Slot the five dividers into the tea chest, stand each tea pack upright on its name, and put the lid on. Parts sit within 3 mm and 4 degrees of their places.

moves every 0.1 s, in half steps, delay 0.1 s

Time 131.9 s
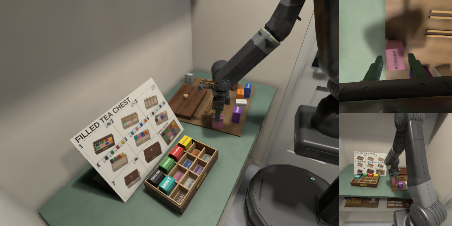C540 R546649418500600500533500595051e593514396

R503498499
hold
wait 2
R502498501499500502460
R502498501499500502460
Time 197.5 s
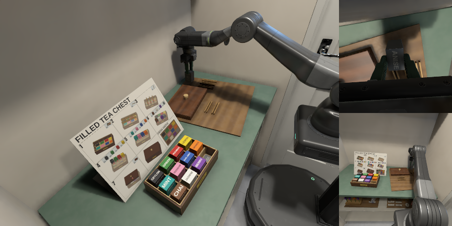C540 R520639524500600500561500579033e578560454

R502410467500492500500
R502430437500482500500
R504450403500472500500
R504466380501466498500
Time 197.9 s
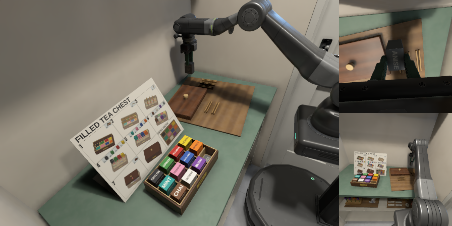C540 R521624512499600500551500586033e582544445

R505476372499464497500
R505484372498464499500
R506488374500464500500
R507492372500464500500
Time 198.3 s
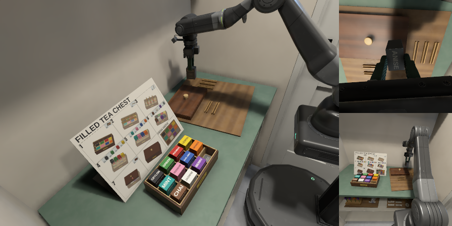C540 R521620485500600501526499597033e587527428

R507494372498462499500
R507494372498462499500
R506496374500464500500
R506498374500464500500
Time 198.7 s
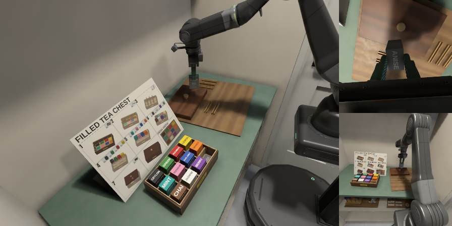C540 R522620458500600501499499600033e592517413

R506500374498464499500
R506500374498464499500
R506502374500464500500
R507502372500462500500
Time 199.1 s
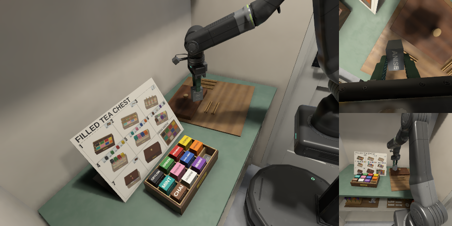C540 R523620431500600501472499596033e596512400

R506504374498462499500
R506506374498464499500
R506510374498464499500
R506510374499464502500
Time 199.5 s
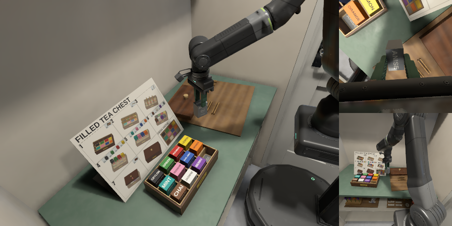C540 R524622404501600501447500584033e598510388

R507512377499464502500
R507514379498464499500
R506520381498464499500
R505522401498470499500
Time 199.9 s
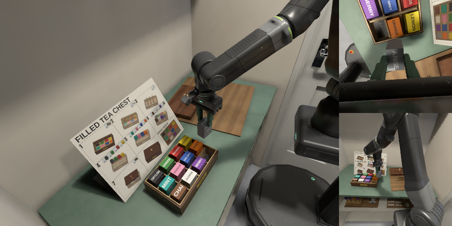C540 R525625377500600501426500567033e599510377

R505524434500482500500
R504518467497490501500
R504508489
hold
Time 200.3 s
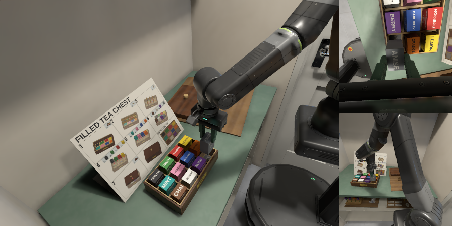C540 R526629368500600500420500560033e597512373

hold
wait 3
R502498505
hold
hold
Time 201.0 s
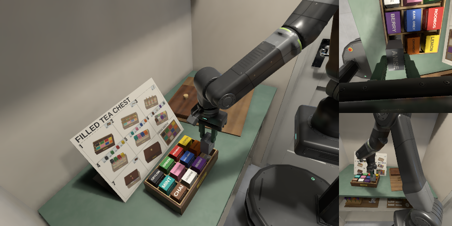C540 R526629368500600500420500560033e597512373

hold
R502514501
R502534501
R502552501
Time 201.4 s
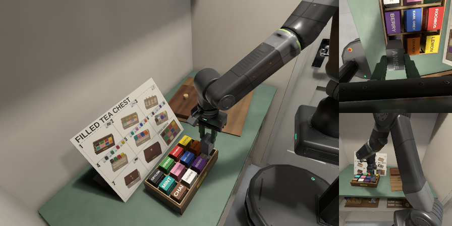C540 R525633368500600500420500560033e595513372

R502560501
R502558501
R502548501
R504534501
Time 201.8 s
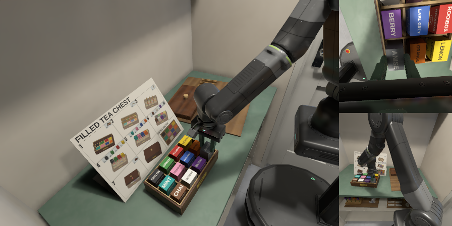C540 R525645368500600500420500560033e589519370

R504522501
R502512501
hold
hold
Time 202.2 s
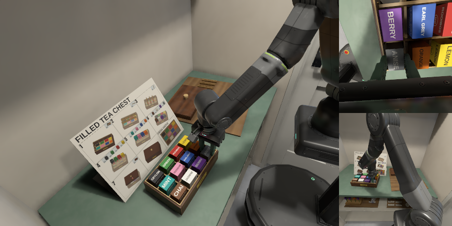C540 R525649368500600500420500560033e587520370

R502498501500500500510
R502498501500500500508
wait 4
R504496501
R504482501
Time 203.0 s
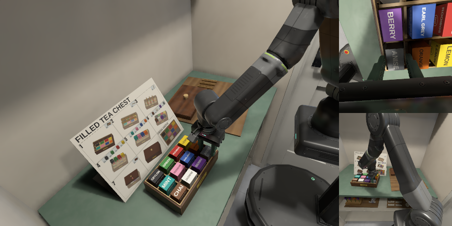C540 R525649368500600500420500560041e587520370

R502464507500502500500
R497448537500514500500
R493442572500528500500
R487452600500538500500
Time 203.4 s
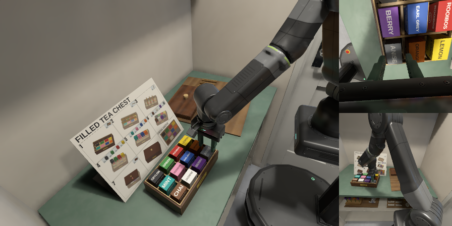C540 R525640373500600500424500565041e591516375

R486468612500544500500
R485480620502546501500
R484486622502548501500
R486492623500548500500
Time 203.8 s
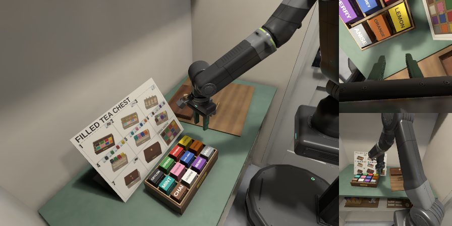C540 R521634397500600500449500586041e590515387

R486496623500548500500
R486498623502548501500
R485500620502548501500
R485504620500548500500
